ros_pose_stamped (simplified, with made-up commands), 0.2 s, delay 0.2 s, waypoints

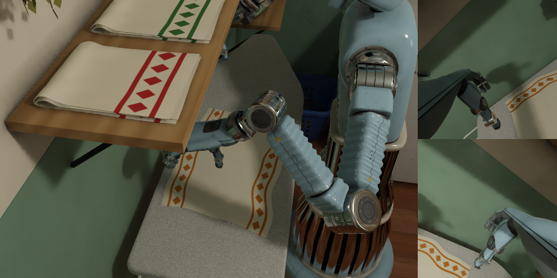R 486 63 1140, -6 10 -99, 99 -14 -7, 88, tips 16 34 129, 25 139 127, 6 139 127, -11 140 122, -27 141 107. L 437 408 1072, 0 0 -100, -100 0 0, 88, tips 16 -35 129, 25 -139 127, 6 -139 127, -11 -140 122, -28 -141 107. Camera 216 1100 1832, 19 -70 -69, -97 -22 -4
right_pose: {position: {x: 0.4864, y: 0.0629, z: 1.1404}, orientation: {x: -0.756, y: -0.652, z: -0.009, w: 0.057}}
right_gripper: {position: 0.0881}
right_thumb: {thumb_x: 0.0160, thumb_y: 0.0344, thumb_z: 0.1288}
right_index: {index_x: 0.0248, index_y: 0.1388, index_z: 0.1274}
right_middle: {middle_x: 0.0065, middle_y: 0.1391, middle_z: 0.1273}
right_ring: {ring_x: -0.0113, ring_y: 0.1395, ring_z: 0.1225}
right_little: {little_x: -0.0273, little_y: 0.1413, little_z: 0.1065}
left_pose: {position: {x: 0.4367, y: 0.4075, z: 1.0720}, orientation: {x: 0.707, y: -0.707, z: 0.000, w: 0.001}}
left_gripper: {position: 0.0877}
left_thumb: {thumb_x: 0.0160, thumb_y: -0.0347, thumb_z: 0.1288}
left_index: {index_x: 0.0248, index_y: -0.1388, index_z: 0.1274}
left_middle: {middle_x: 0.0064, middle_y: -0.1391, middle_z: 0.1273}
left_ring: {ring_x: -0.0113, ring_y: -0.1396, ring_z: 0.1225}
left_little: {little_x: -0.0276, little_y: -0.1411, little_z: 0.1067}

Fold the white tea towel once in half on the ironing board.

right_pose: {position: {x: 0.4764, y: 0.0643, z: 1.1314}, orientation: {x: -0.795, y: -0.598, z: -0.013, w: 0.100}}
right_gripper: {position: 0.0685}
right_thumb: {thumb_x: 0.0162, thumb_y: 0.0434, thumb_z: 0.1270}
right_index: {index_x: 0.0248, index_y: 0.1268, index_z: 0.1274}
right_middle: {middle_x: 0.0065, middle_y: 0.1271, middle_z: 0.1273}
right_ring: {ring_x: -0.0113, ring_y: 0.1275, ring_z: 0.1225}
right_little: {little_x: -0.0273, little_y: 0.1303, little_z: 0.1065}
left_pose: {position: {x: 0.4339, y: 0.4081, z: 1.0705}, orientation: {x: 0.707, y: -0.707, z: 0.000, w: 0.000}}
left_gripper: {position: 0.0667}
left_thumb: {thumb_x: 0.0162, thumb_y: -0.0435, thumb_z: 0.1270}
left_index: {index_x: 0.0248, index_y: -0.1268, index_z: 0.1274}
left_middle: {middle_x: 0.0065, middle_y: -0.1271, middle_z: 0.1273}
left_ring: {ring_x: -0.0113, ring_y: -0.1276, ring_z: 0.1225}
left_little: {little_x: -0.0276, little_y: -0.1301, little_z: 0.1057}
